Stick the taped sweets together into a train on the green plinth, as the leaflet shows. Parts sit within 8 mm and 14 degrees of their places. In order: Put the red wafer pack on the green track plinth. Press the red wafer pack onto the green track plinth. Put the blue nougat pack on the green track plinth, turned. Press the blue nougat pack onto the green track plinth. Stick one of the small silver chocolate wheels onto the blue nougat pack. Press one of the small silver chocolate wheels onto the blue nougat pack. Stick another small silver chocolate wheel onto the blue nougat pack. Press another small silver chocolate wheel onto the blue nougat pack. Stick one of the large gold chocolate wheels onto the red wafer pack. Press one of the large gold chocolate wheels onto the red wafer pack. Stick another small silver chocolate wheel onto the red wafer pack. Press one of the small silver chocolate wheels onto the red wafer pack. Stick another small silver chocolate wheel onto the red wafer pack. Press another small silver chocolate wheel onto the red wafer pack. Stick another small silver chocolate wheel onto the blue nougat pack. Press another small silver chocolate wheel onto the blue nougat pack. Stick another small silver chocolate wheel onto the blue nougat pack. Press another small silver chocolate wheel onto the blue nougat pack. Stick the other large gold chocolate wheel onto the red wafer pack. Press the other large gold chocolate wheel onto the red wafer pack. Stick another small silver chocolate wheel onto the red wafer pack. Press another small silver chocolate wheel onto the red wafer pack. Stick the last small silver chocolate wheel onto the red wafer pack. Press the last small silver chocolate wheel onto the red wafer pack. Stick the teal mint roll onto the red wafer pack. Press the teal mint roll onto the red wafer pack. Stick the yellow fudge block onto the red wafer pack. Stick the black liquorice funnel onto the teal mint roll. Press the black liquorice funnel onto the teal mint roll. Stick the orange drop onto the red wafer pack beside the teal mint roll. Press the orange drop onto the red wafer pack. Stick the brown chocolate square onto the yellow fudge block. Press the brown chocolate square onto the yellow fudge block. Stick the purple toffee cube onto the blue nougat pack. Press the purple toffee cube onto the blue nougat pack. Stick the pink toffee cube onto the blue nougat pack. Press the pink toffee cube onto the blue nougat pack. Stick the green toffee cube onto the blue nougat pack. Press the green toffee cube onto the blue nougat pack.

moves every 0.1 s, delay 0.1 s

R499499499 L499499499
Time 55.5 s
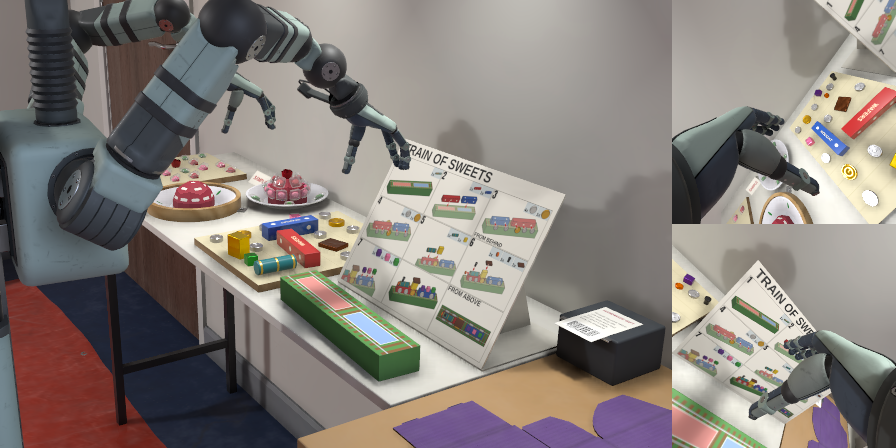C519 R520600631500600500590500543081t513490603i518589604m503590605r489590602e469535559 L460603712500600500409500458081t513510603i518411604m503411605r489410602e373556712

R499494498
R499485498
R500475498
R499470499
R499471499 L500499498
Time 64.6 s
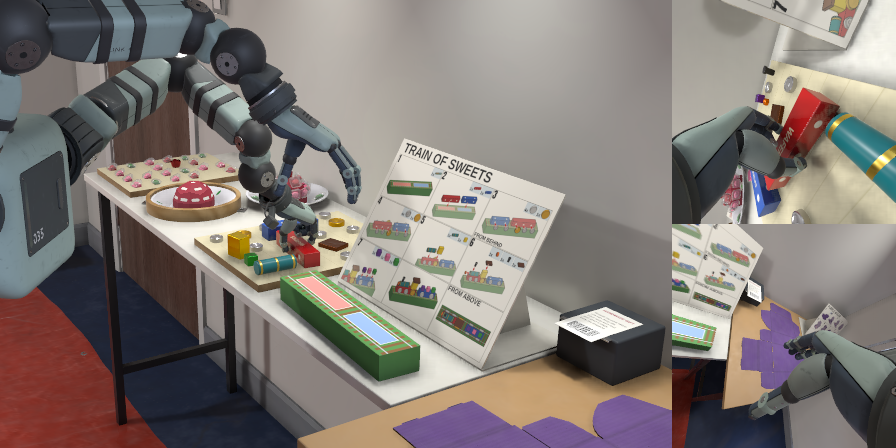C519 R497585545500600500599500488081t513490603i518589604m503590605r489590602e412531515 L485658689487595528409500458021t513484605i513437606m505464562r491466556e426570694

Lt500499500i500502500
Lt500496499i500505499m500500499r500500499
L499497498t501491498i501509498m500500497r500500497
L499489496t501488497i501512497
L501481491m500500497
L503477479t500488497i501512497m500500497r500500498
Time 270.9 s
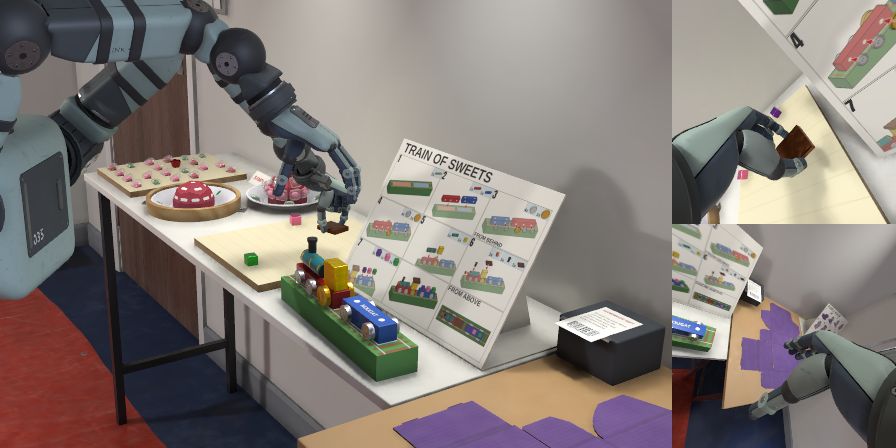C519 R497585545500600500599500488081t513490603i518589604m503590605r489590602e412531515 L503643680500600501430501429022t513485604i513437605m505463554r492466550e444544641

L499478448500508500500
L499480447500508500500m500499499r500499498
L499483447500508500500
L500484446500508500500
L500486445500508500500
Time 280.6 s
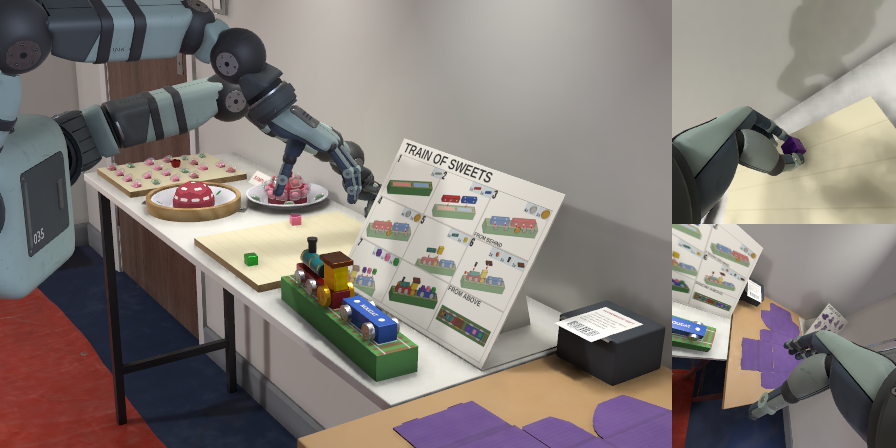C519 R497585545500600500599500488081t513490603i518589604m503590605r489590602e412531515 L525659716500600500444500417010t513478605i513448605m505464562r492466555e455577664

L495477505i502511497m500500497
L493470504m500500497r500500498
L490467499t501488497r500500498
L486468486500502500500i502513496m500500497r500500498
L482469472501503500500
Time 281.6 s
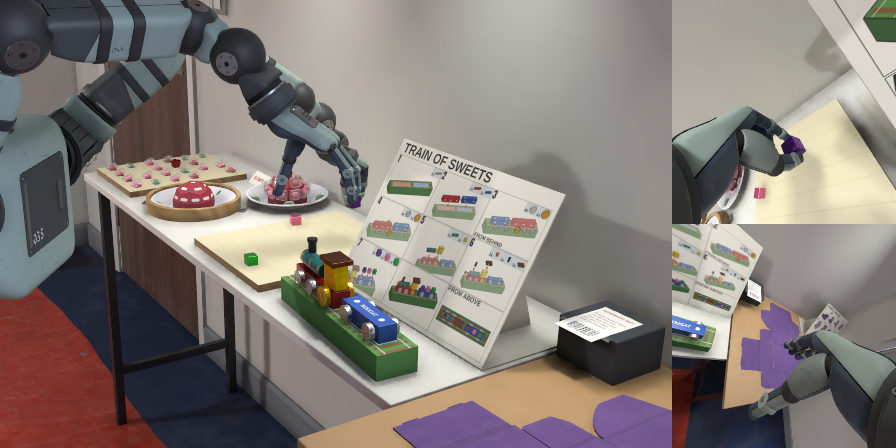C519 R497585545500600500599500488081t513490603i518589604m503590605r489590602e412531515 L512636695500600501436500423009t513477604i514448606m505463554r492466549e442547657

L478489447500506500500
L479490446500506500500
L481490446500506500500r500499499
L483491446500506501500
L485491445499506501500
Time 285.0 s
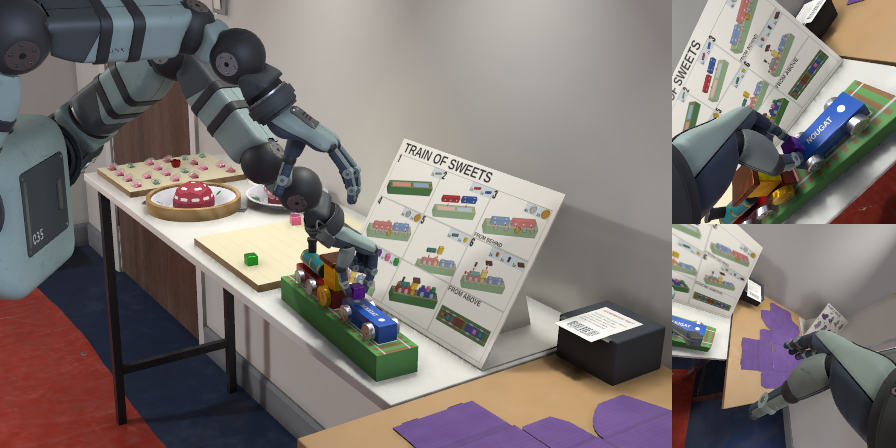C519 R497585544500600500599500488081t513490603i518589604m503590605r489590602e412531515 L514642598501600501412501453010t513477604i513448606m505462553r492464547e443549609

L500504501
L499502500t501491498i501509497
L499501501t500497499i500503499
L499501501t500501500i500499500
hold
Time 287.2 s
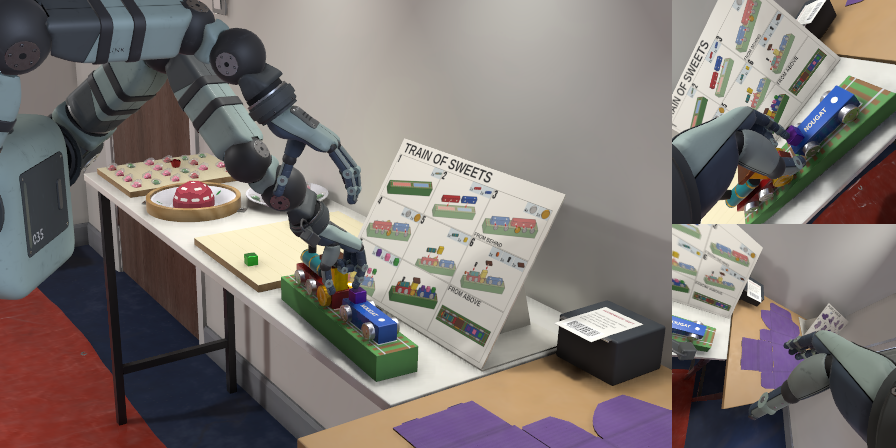C519 R497585544500600500599500488081t513490603i518589604m503590605r489590602e412531515 L508640596502600502412502452019t513482604i513439605m505463562r492466555e440546608

hold
L499502500
hold
L499498500
L499492501
L499482504
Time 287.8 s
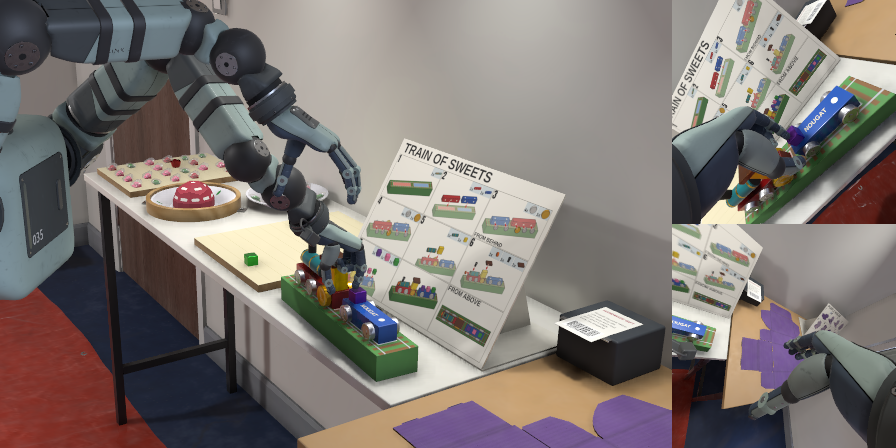C519 R497585544500600500599500488081t513490603i518589604m503590605r489590602e412531515 L508639596501600502412502452019t513482604i513439606m505463562r492466555e440546609

L497475509500499500500t500501500i500499500
L495473520500496500500
L493476533500494500500
L491481544500490500500
L490486551500486500500
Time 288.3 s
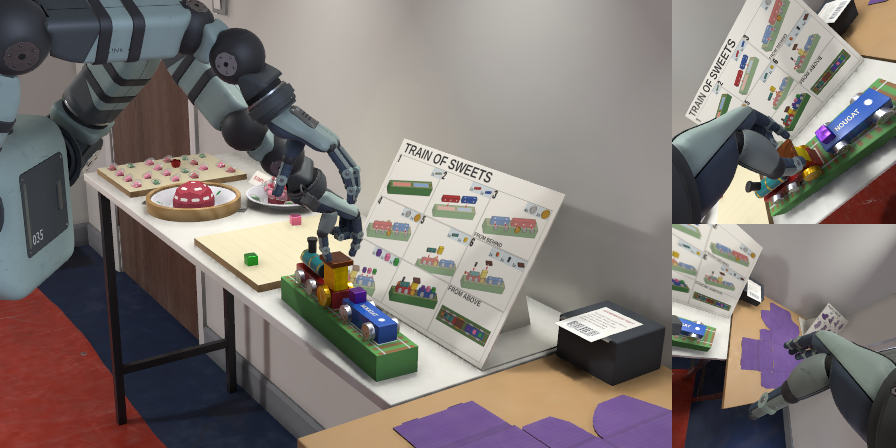C519 R497585544500600500599500488081t513490603i518589604m503590605r489590602e412531515 L506628606501600502415502447020t513483604i513438606m505463562r492466555e435539615

L490490554500484500500
L489492555500483500500
L488495554500483500500
L488497554500483500500
L489498554500483500500
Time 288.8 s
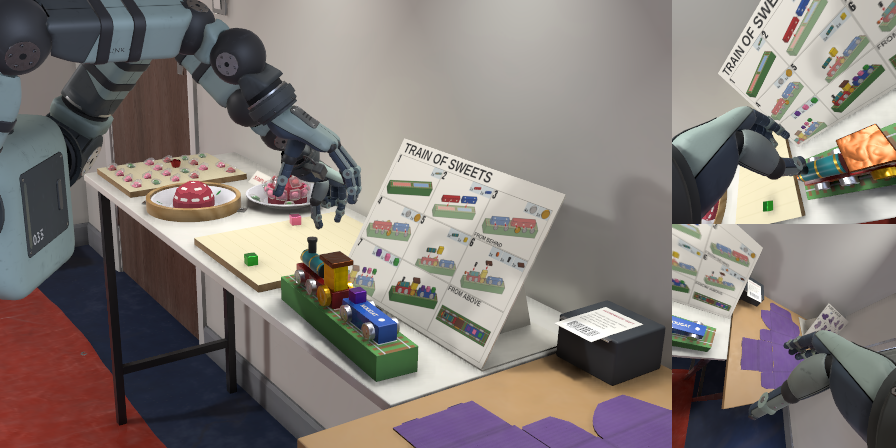C519 R497585544500600500599500488081t513490603i518589604m503590605r489590602e412531515 L501624634501600501434501425020t513483604i513438606m505463562r492466555e432534628

L489500555500483500500
L489502555500483500500
L489503553500484500500
L489505553500484500500
L489506553501483500500
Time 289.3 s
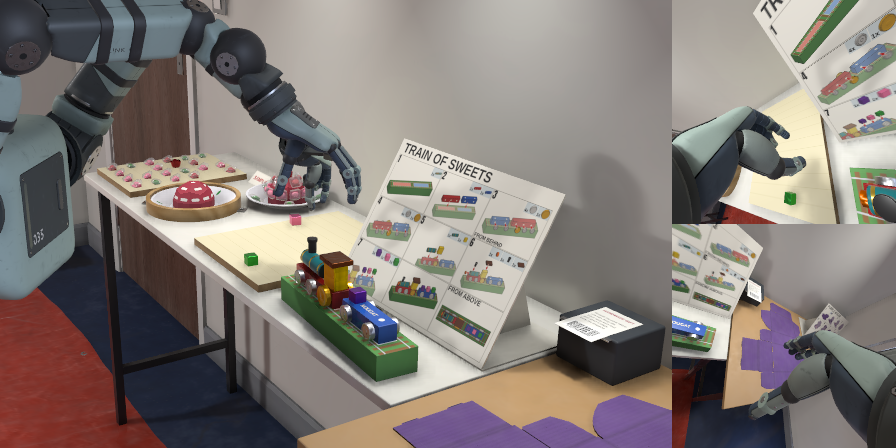C519 R497585545500600500599500488081t513490603i518589604m503590605r489590602e412531515 L495625662500600500459500409020t513483604i513438606m505463562r492466555e432533640

L489509553501483499500
L489511552500484499500
L489512552500484500500
L489513552500483500500
L490514551500483500500
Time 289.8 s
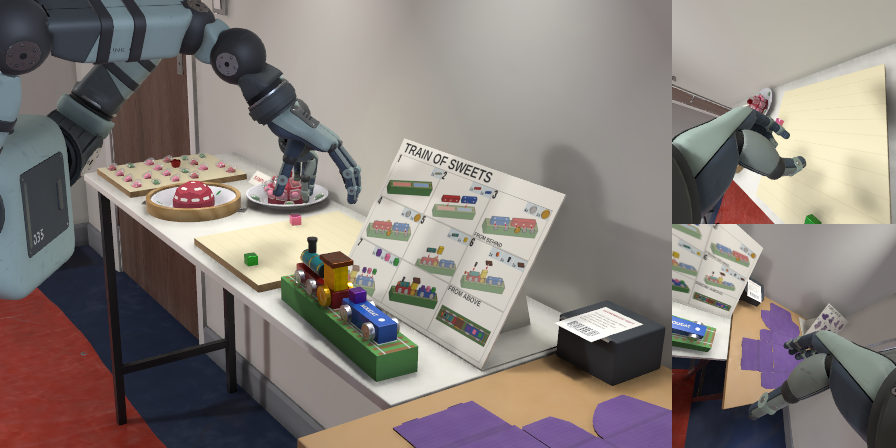C519 R497585545500600500599500488081t513490603i518589604m503590605r489590602e412531515 L490631690499600500488500401020t513483604i513438606m505463562r492466555e435538652

L490516550500483499500
L489517550501484500500
L489518549501484500500
L490519549500484499500
L490520547500486499500
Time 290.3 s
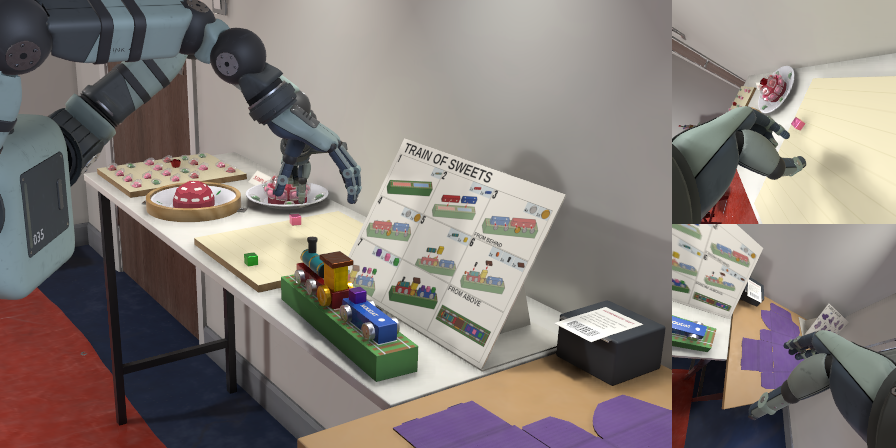C519 R497585545500600500599500488081t513490603i518589604m503590605r489590602e412531515 L485641717499600500519500402020t513483604i513438606m505463562r492466555e441550664

L491519542500490500500
L492518535500493500500
L495515524
L497512513
L498507505
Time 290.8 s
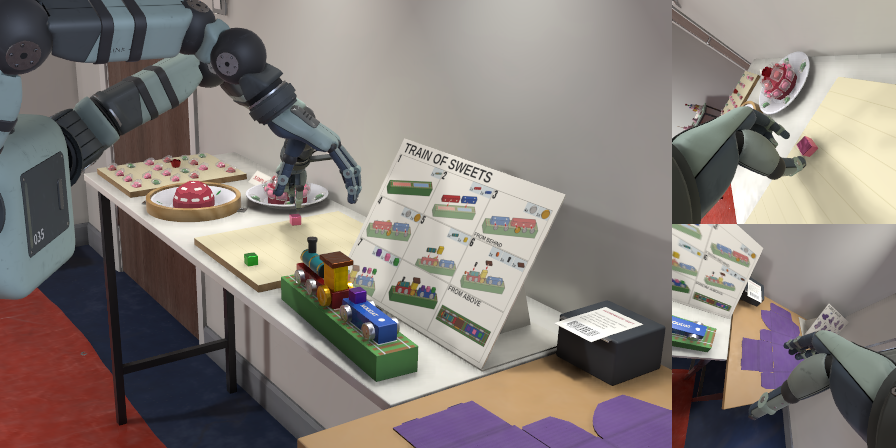C519 R498585545500600500599500488081t513490603i518589604m503590605r489590602e412531515 L481651735500600499532500405020t513483604i513438606m505463562r492466555e445564673

L498503502
hold
L499500499500499500500
hold
hold
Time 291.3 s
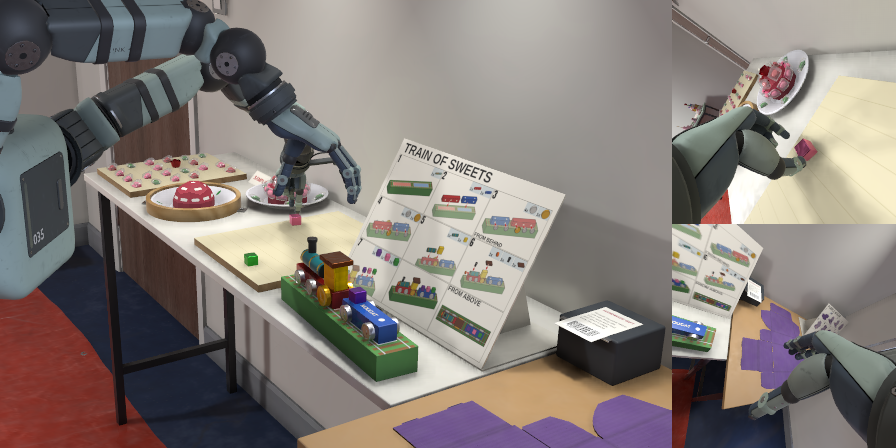C519 R497585545500600500599500488081t513490603i518589604m503590605r489590602e412531515 L481653736500600500533500406020t513483604i513438606m505463562r492466555e445566674

L499498499
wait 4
L498498498
hold
hold
L499499499
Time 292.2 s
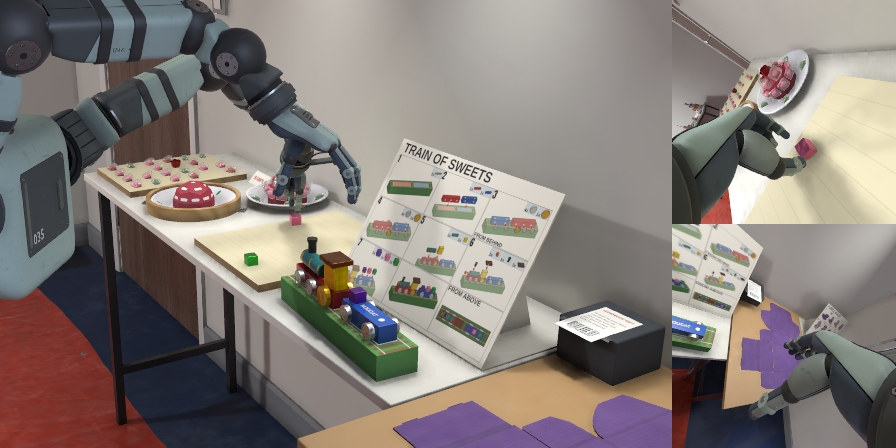C519 R497585545500600500599500488081t513490603i518589604m503590605r489590602e412531515 L481652736500600500533500406020t513483604i513438606m505463562r492466555e445566673

hold
L500502499500501499500
L500506500
L500511500500502500500
L500516499
L500515499t500497500i500505499
L499509499t500495500i500506499
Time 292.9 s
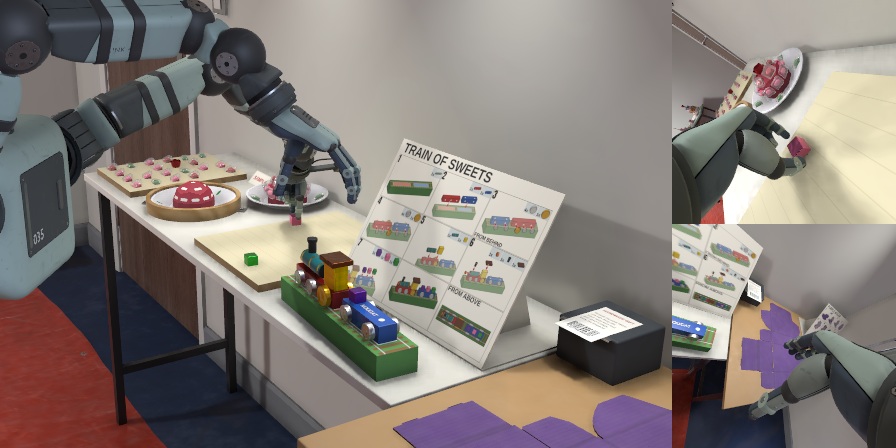C519 R497585545500600500599500488081t513490603i518589604m503590605r489590602e412531515 L481657736500600500531500405020t513483604i513438606m505463562r492466555e446569674

L499503499i500506500
Lt500496500i500504500
Lt500496500i500504500
Li500505500
Lt499500500i500501500
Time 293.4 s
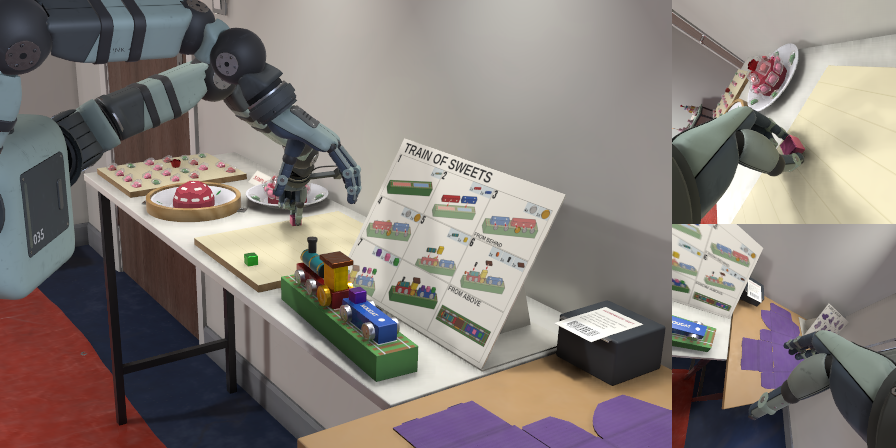C519 R497585545500600500599500488081t513490603i518589604m503590605r489590602e412531515 L481660736500600500531500405011t513478604i513445605m505463562r492466555e447570674

Lt500496499i500504499
L499494497t500491498i501508497m500500497r500500498
L500486494t501489497i501510497
L502479485501501500500i502510497r500500497
L505476473501503500500t502488497i502511497m500500497
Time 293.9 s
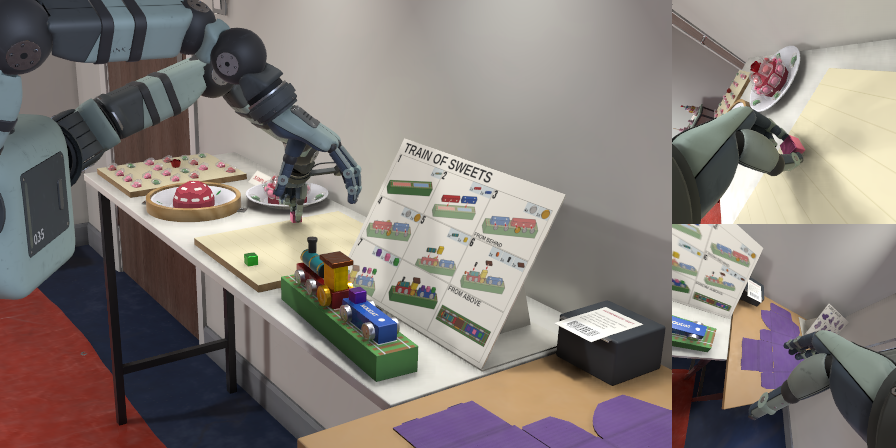C519 R498585545500600500599500488081t513490603i518589604m503590605r489590602e412531515 L482657735500600500531500405009t513477604i513447605m506463560r492466553e446569674

L508476462500506500500t501489497r500500498
L509476454500510500500m500500497r500500498
L510478450500513500500m500500497r500500498
L510480449500514500500
L511482448500515500500m500500498r500500498
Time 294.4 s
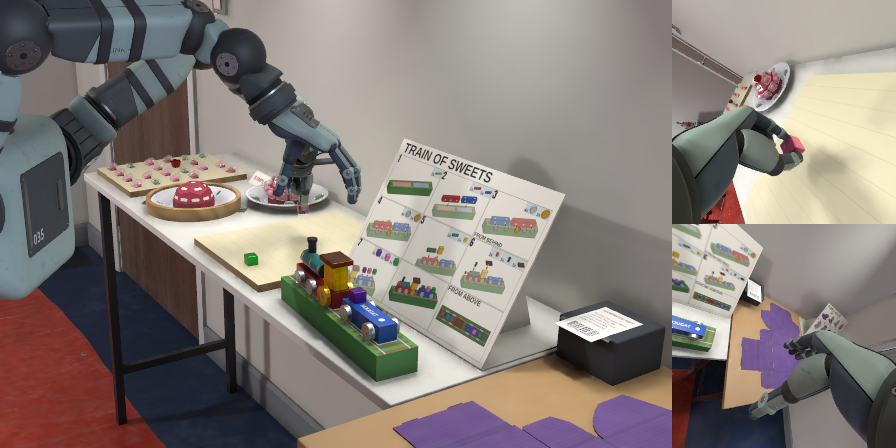C519 R497585545500600500599500488081t513490603i518589604m503590605r489590602e412531515 L487645713500600500515500401009t513476604i513447605m506463556r492466550e444554665

L512482447500516500500
L512483447500516500500m500499498r500499498
L511483447500516501500
L511485447499515501500
L512486447499515500500
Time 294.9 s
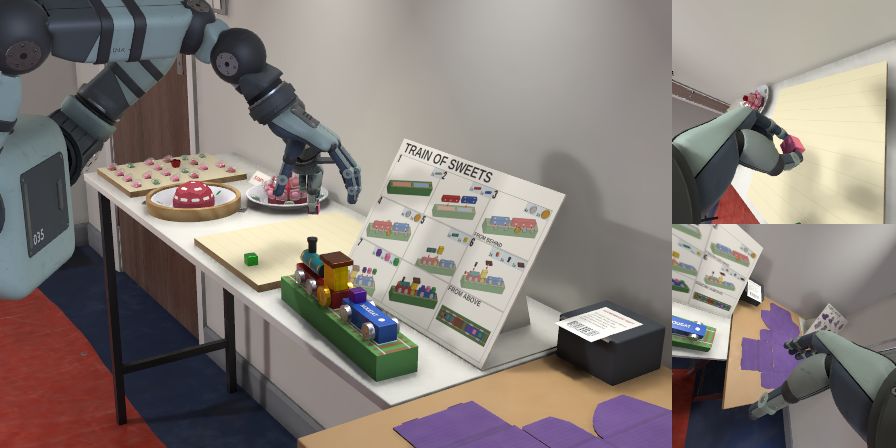C519 R497585545500600500599500488081t513490603i518589604m503590605r489590602e412531515 L494636686500600501486501401009t513476604i513447605m506462553r492465548e440543652

L512486447500515500500t501489497r500499499
L512487446500516500500
L511488446500516500500
L512489446500516500500e498496478
L512490446500515501500
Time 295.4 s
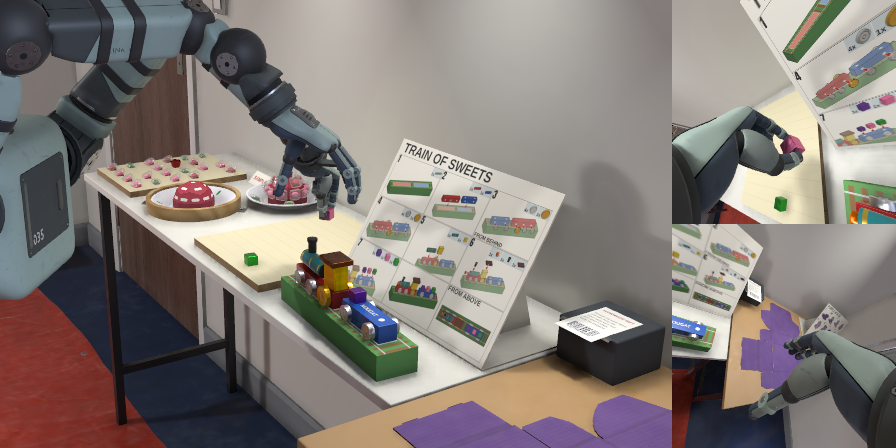C519 R497585545500600500599500488081t513490603i518589604m503590605r489590602e412531515 L501630658500600501459501409009t513476604i513447605m506462553r492464547e438538639

L512491446499515501500
L512491445499516500500
L512492446500516500500
L512493446500516500500
L512495446499516500500
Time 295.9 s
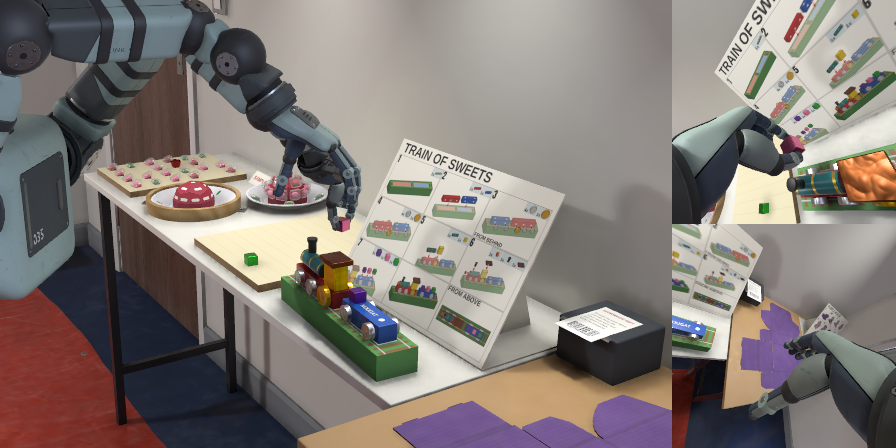C519 R497585544500600500599500488081t513490603i518589604m503590605r489590602e412531515 L508625630499600501435500424009t513476604i513447605m506462553r492464547e437537626

L512497446499516500500
L512500445500515500500
L512506446500515500500
L511513448500515500500
L509520456499512500500
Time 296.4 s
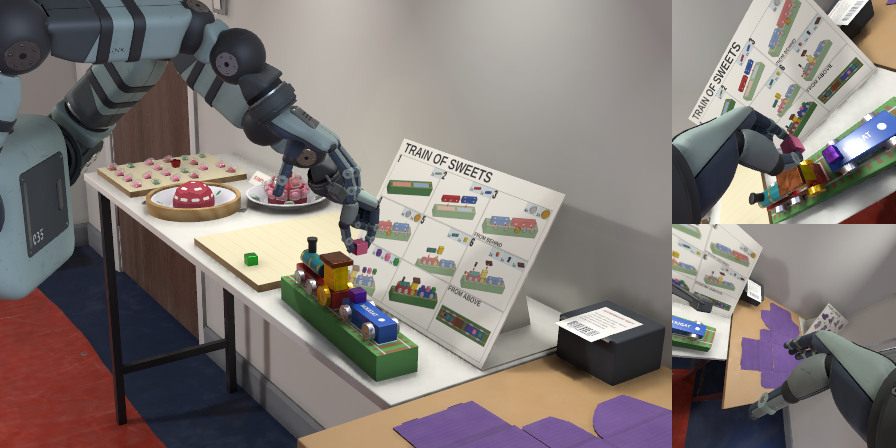C519 R497585544500600500599500488081t513490603i518589604m503590605r489590602e412531515 L515626601499600501417500445009t513476604i513447605m506462553r492464547e438542613

L507526467499508499500
L504527479499505499500e516524491
L501523491e514519498
L500515498e510513500
L499507500
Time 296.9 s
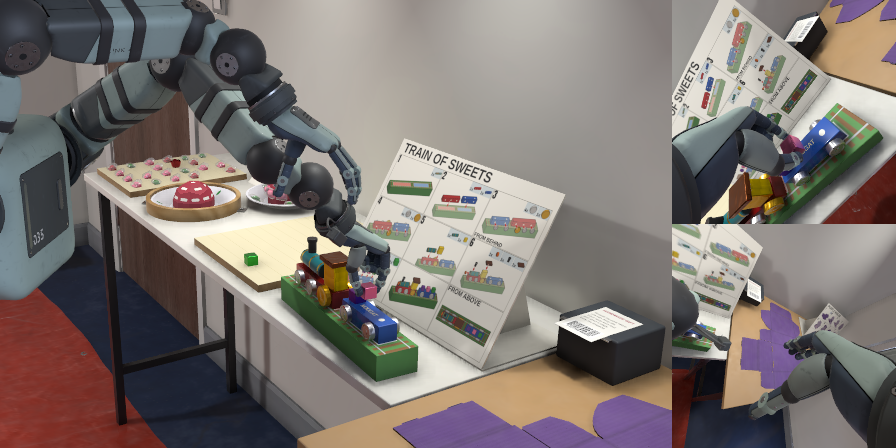C519 R498585544500600500599500488081t513490603i518589604m503590605r489590602e412531515 L518638589500600500411500454009t513476604i513447605m506462553r492464547e444553606

L499502500
hold
hold
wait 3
L499500502
hold
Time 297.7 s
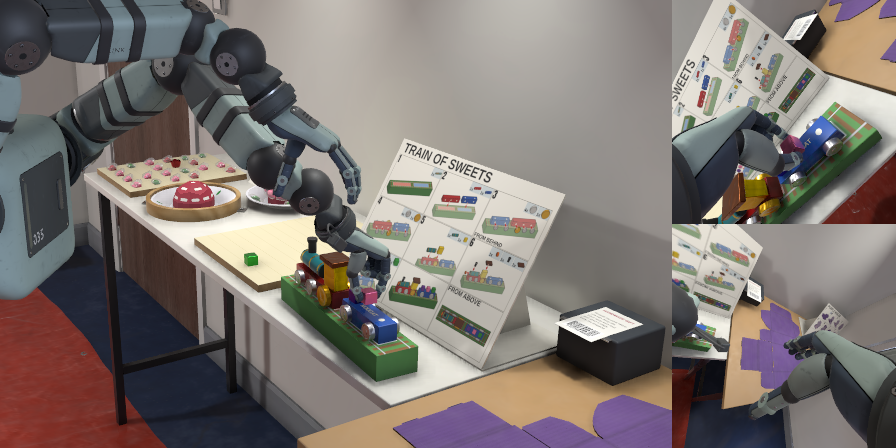C519 R497585544500600500599500488081t513490603i518589604m503590605r489590602e412531515 L518640588500600500411500454009t513476604i513447605m506462553r492464547e445554606

hold
hold
L499503503501499500500
L500506504502498500500
L500508504501498500500t502489497r499499500
L500508503
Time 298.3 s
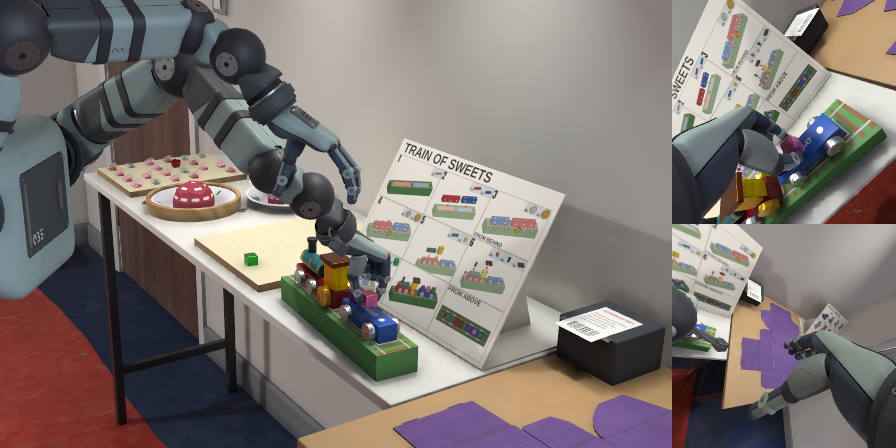C519 R497585544500600500599500488081t513490603i518589604m503590605r489590602e412531515 L519642590500600502412501452009t513476604i513447605m506462553r492464547e445555605

L500505503500499500500
L500503501t501492498i501508498
L499501500t500497499i500503499
Lt499500500i500499500
L499500501t500501500
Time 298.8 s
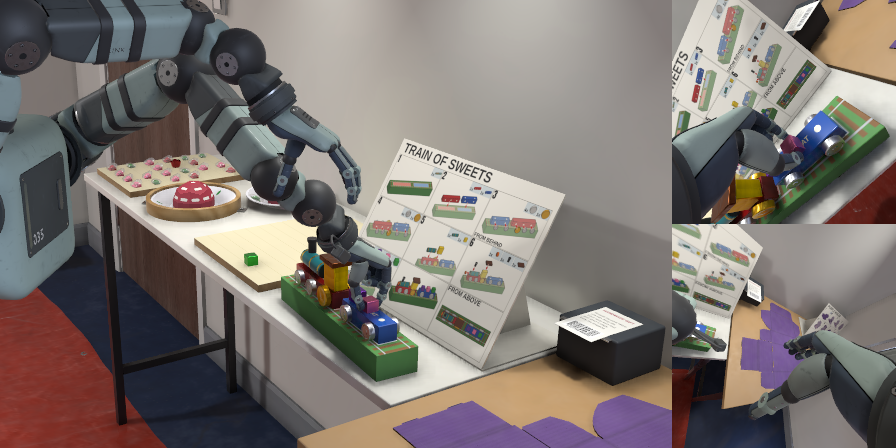C519 R497585544500600500599500488081t513490603i518589604m503590605r489590602e412531515 L519644590500600502413501451011t513477604i513445605m506462553r491464547e446557605

L499500501t500501500
Lt500501500i500499500
Lt500503500i500497500
Lt500505500i500495500
L499498501t500504500m500500501r500501501
L498491501t500502500m500501504r501501504
L497484500m500500505
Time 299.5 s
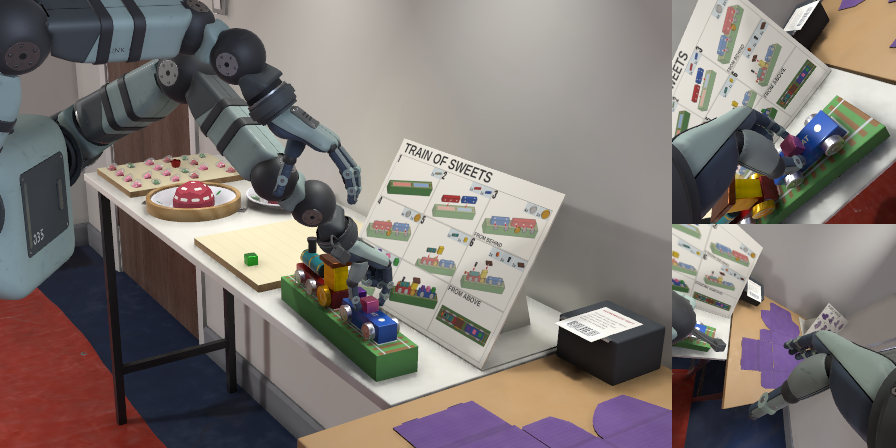C519 R497585544500600500599500488081t513490603i518589604m503590605r489590602e412531515 L519644590500600502413500451018t513482604i513440605m506462553r491464547e446557605

L494484498m500500505r500501505
L490489497m500500505r500501504
L486495496r500501504
L486499495m500501503e499498500
L490503496e503503502
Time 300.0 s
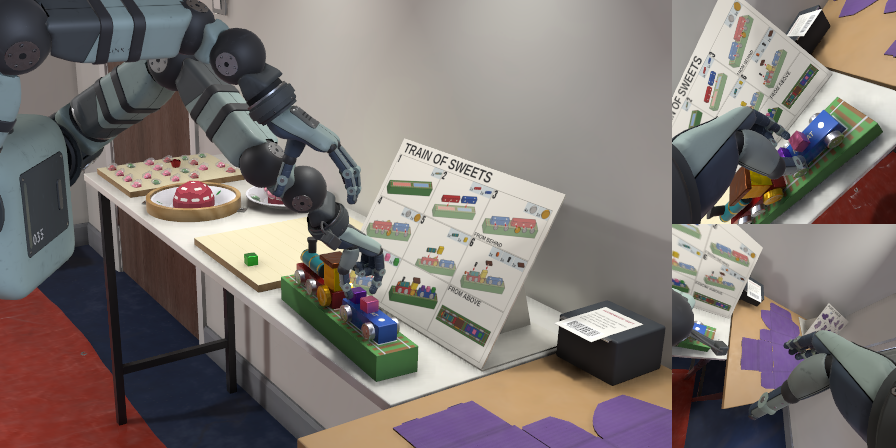C519 R497585544500600500599500488081t513490603i518589604m503590605r489590602e412531515 L515638589500600502413501451019t513482604i513440605m506463561r492466554e443552605

L495504499e505505503
L498504500e505505501
L499503501
hold
Li499499500
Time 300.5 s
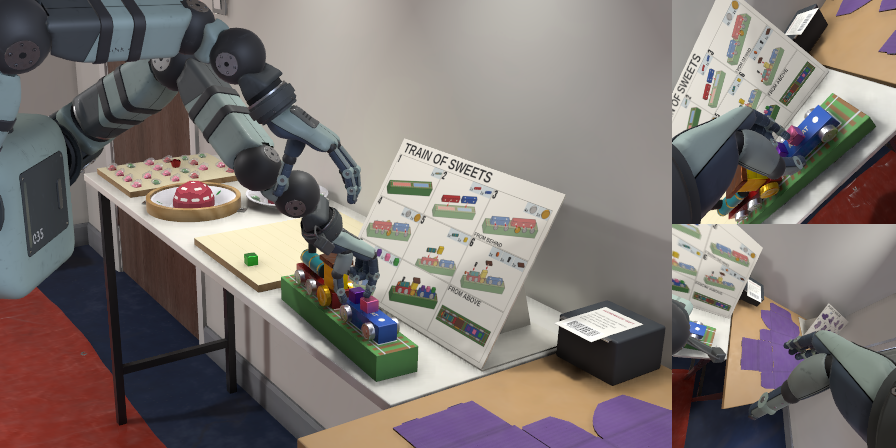C519 R497585544500600500599500488081t513490603i518589604m503590605r489590602e412530515 L513640588500600502413501451018t513482604i513440605m506464562r492466555e444553606

hold
hold
L498497501
L498492502
L498485505
L497482507
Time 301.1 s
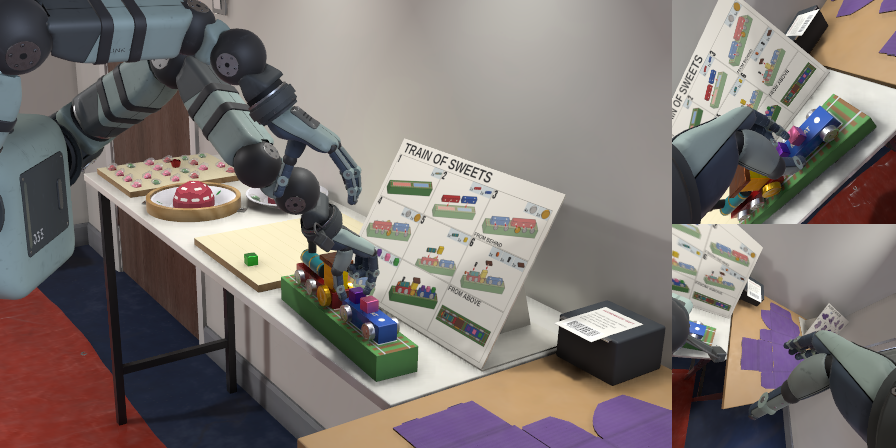C519 R498585544500600500599500488081t513490603i518589604m503590605r489590602e412531515 L513638588500600502413501451018t513482604i512439605m506464562r492466555e444552607

L497486506e493492500
Le492496493
L498498503t499501500i500499500
L495492515500500499500
L490487531498500499500
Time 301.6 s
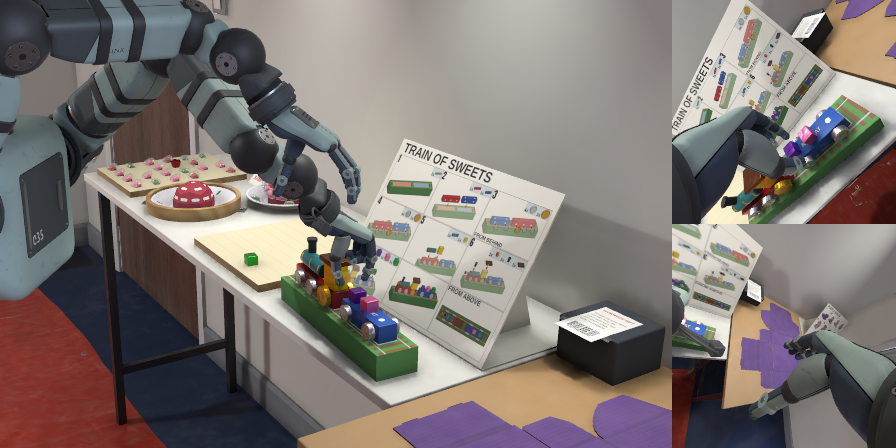C519 R497585544500600500599500488081t513490603i518589604m503590605r489590602e412531515 L512633590500600502413501452019t513483604i512439605m506464562r492466555e440548607

L486485544497500498500t500501500
L483487551496501498500
L482490552496501498500
L481493552495501498500
L480495551495501498500
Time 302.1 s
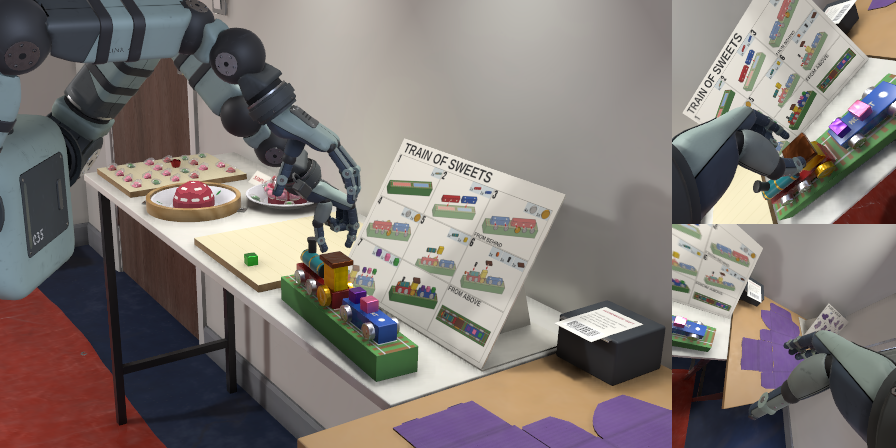C519 R497585545500600500599500488081t513490603i518589604m503590605r489590602e412531515 L504627614503600496412501453020t512484604i512438605m506464562r492466555e435536626

L478497551495501498500
L476500550496501498500
L474503549496501498500
L472505547496501497500
L471507544496500498500
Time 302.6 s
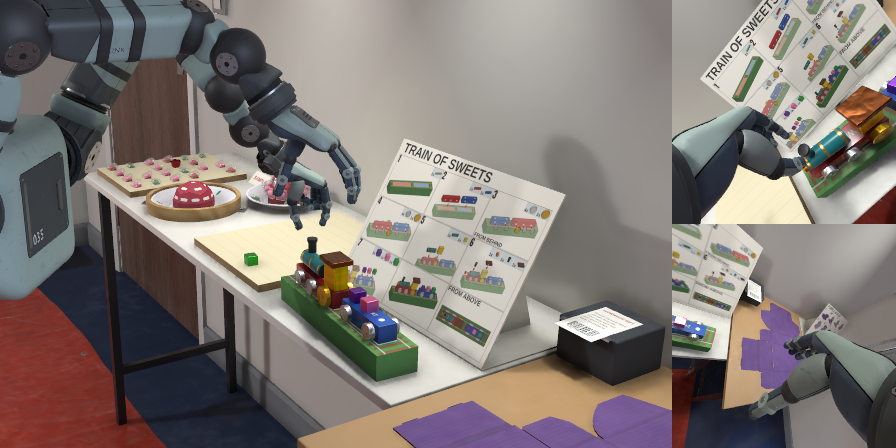C519 R497585545500600500599500488081t513490603i518589604m503590605r489590602e412531515 L492628639507599487411500455020t512484604i512438605m506464562r492466555e424531653

L473508537496500498500e475507540
L477509528497501499500e481498515
L479509524497501499500e488486484
L476511528497501499500e493485475
L471513534496500498500e495494489
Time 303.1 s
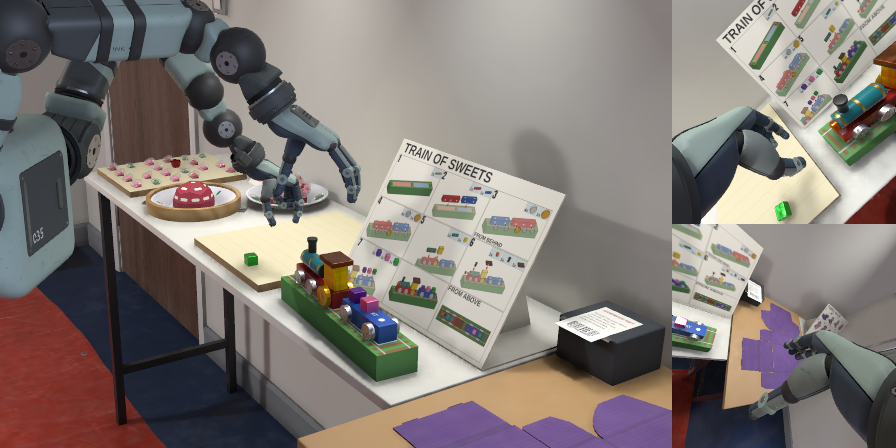C519 R497585545500600500599500488081t513490603i518589604m503590605r489590602e412531515 L480633656510598480410500456020t512484604i512438605m506464562r492466555e412530666

L468518537495500497500e497505513
L468523537495501497500e500513527
L473527532496501498500e508519530
L479529524498501499500e515522525
L487525514499500499500e520521517
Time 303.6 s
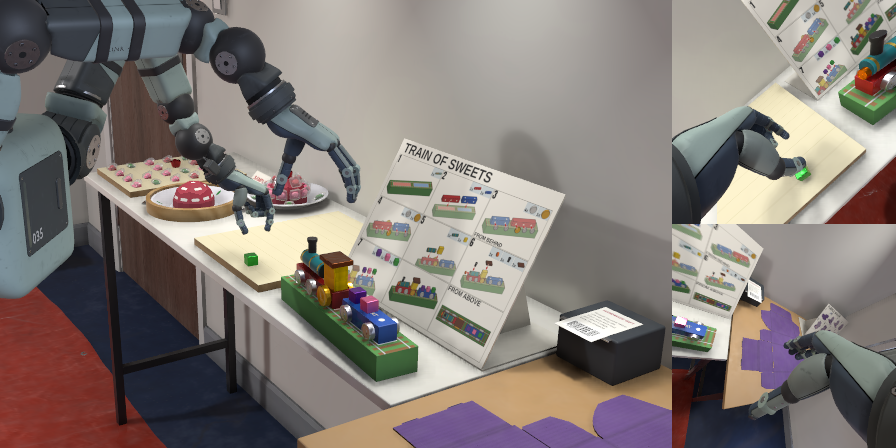C519 R497585545500600500599500488081t513490603i518589604m503590605r489590602e412531515 L465645673513595473410500457020t512484604i512438605m506464562r492466555e411533672

L493519506e521517509
L497511502e518511503
L498506500e513507499
L498502500e508503498
hold
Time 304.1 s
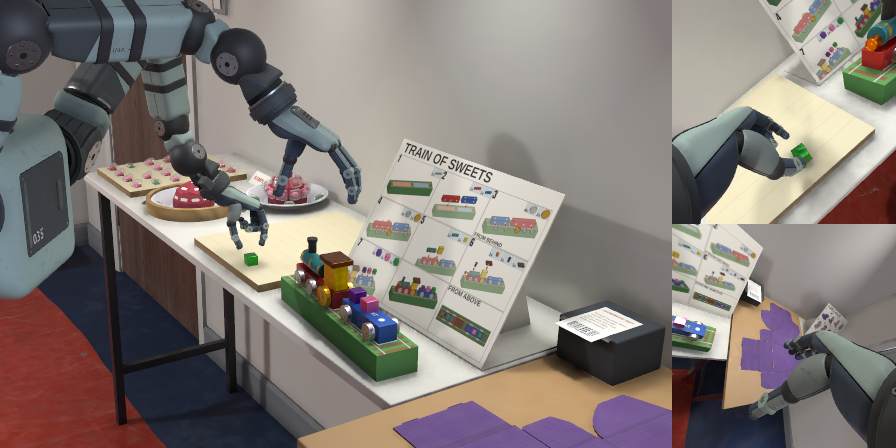C519 R497585545500600500599500488081t513490603i518589604m503590605r489590602e412531515 L463653676513595472410500457020t512484604i512438605m506464562r492466555e420541676

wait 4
L499499498
L499499497
hold
L499499499
hold
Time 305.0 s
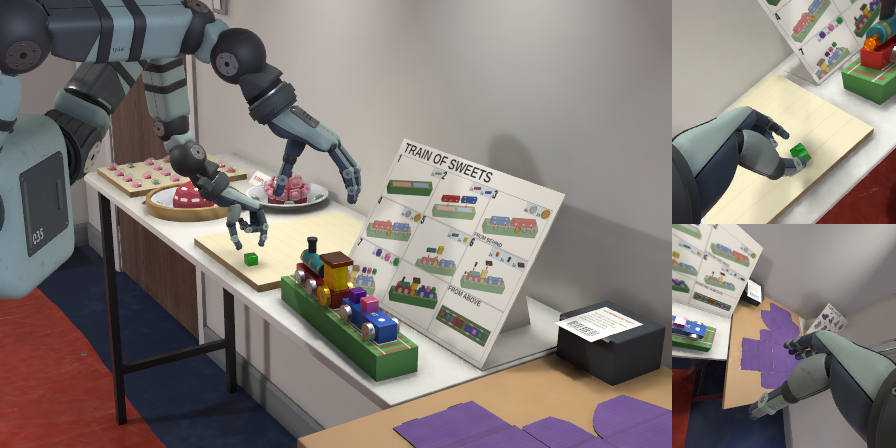C519 R497585545500600500599500488081t513490603i518589604m503590605r489590602e412531515 L463653676513595472410500457020t512484604i512438605m506464562r492466555e421541676

hold
L499502499500501500500
L498507498e509508503
L498513497e516514503
L499516498t500499500i500501500e516518506
L499514499t500496500i500505500e510515508
L499508500t500495500e504510506
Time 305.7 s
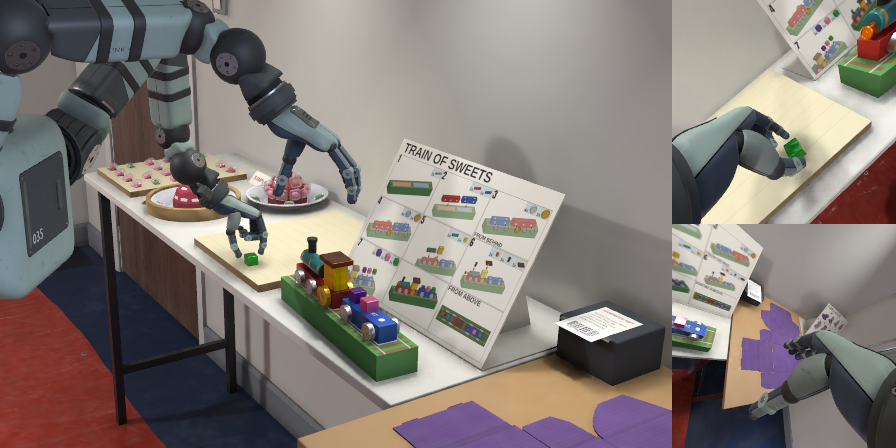C519 R497585545500600500599500488081t513490603i518589604m503590605r489590602e412531515 L462658675513595472410500457020t512483604i512438605m506464562r492466555e425546678

Li500505500e502505502
L499500499t500496500i500506500
L499499499500501500500t500496500i501506500
Li501506500
Lt500499500i500503499
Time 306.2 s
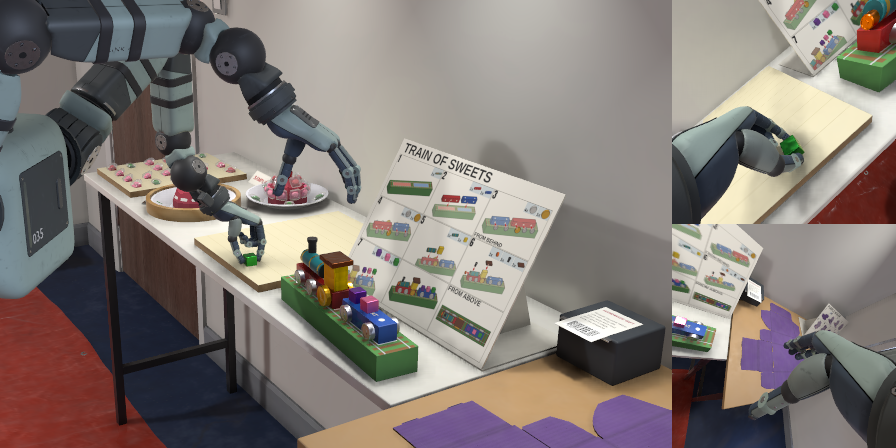C519 R497585545500600500599500488081t513490603i518589604m503590605r489590602e412531515 L462660675513595472409500458011t513478604i513445606m506464562r492466555e426548679

Lt501494499i501507498m500500499r500500499
L499492498t501490497i502510496m500500497r500500497
L500482497t501488497i502511497
L506471491t501487497i502511497m500500497
L513465483500499500500i501511497m500500497r500500498
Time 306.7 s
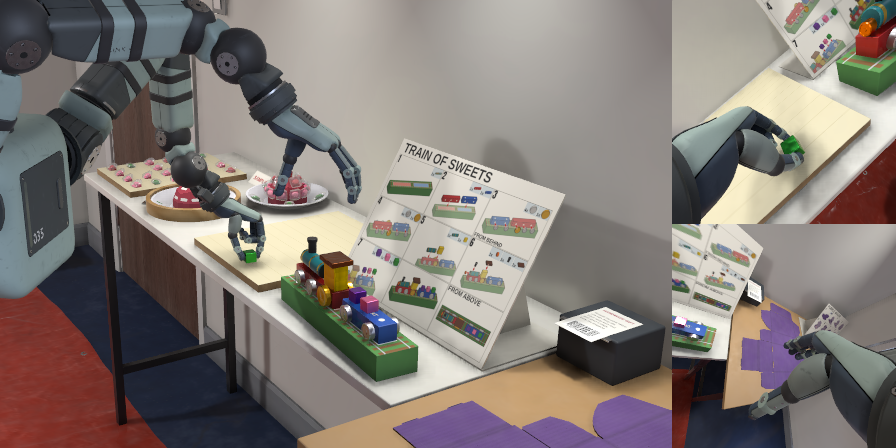C519 R498585545500600500599500488081t513490603i518589604m503590605r489590602e412531515 L463657675513595472409500458009t513477604i513448605m506464560r492466553e426545677

L520463475t501488497r500500498
L525465470i501512496m500500497r500500498
L529468466
L531470465500499500500m500500497r500500498
L531473464
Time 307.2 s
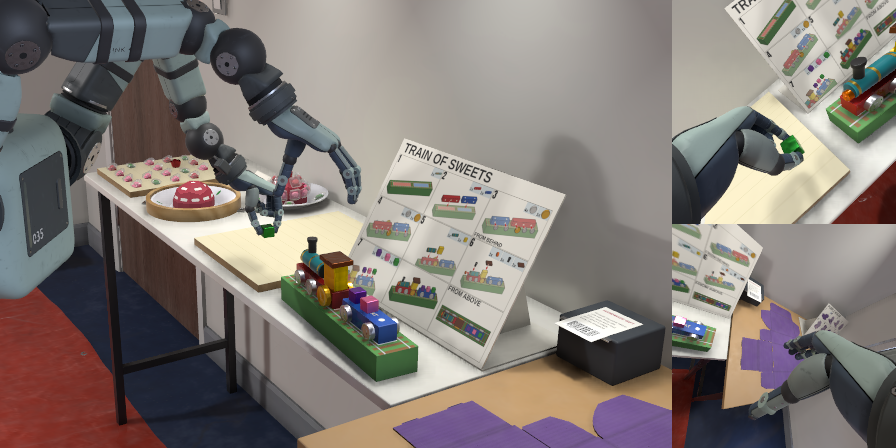C519 R497585545500600500599500488081t513490603i518589604m503590605r489590602e412531515 L474639663513595472409500458009t513477604i513447605m506463556r492466550e425531650

L531475462500499500500
L531478461m500499499r500499498
L531480459500499500500
L530484457
L530488456e498505477
